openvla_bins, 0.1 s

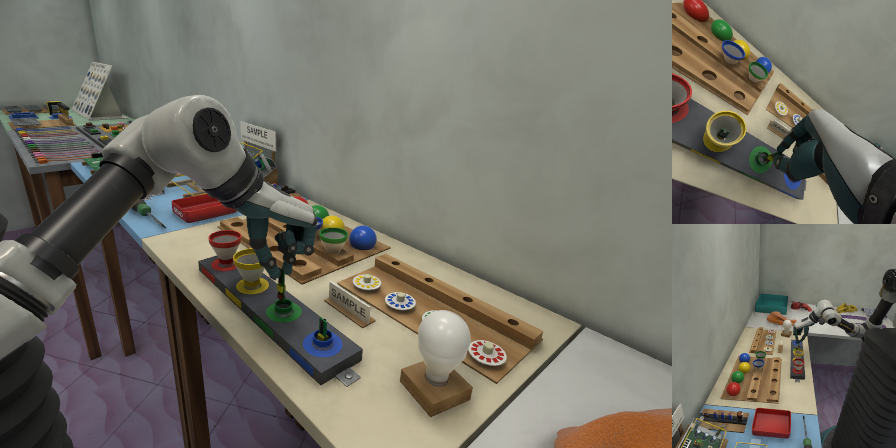R -75 60 564, 1 93 37, 79 -23 57, 0, tips 15 35 124, 16 54 126, 7 44 70, -10 41 62, -21 39 56. Base. Camera 372, 4 -92 -39

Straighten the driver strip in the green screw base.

128 128 128 128 128 128 0 128 128 128 128 128 128 128 128 128 128 128 128 128 128 128 128 128 128
